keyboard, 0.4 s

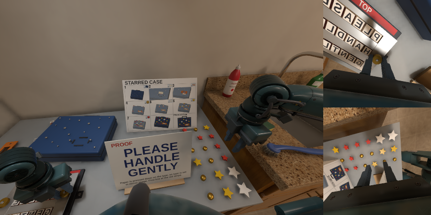R 244 343 230, 0 100 0, 15 0 -99, 35. L -345 483 127, 0 100 0, 85 0 52, 25. Base. Camera 537, 0 62 78, 100 0 0

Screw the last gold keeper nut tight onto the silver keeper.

L> e45 x10
